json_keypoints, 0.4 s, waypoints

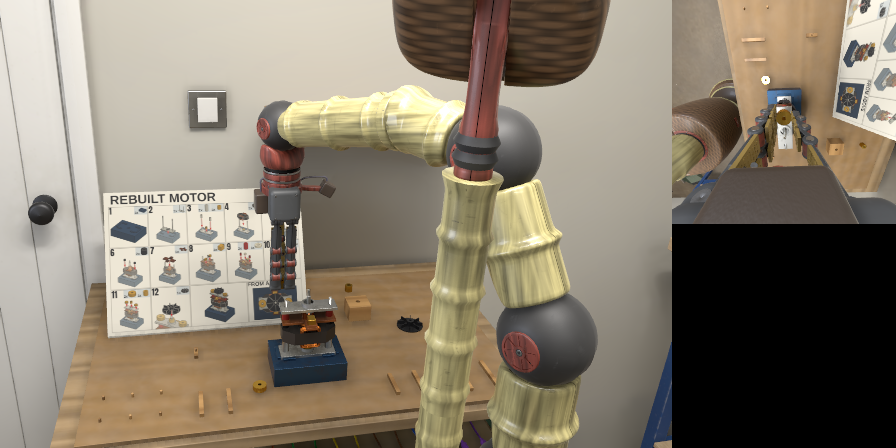R 535 152 221, 0 0 -100, 98 -20 0, 23. Base. Camera -439 520 766, 83 -40 -39, -42 -91 5
{"arm": {"points": [535.5, 152.5, 340.5, 514.2, 156.4, 220.6, 556.1, 147.7, 220.5]}, "base": [0.0, 0.0, 0.000]}

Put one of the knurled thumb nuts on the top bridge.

{"arm": {"points": [534.4, 144.9, 316.9, 518.0, 147.0, 196.9, 550.4, 139.9, 196.9]}, "base": [-0.1, -0.1, 0.000]}
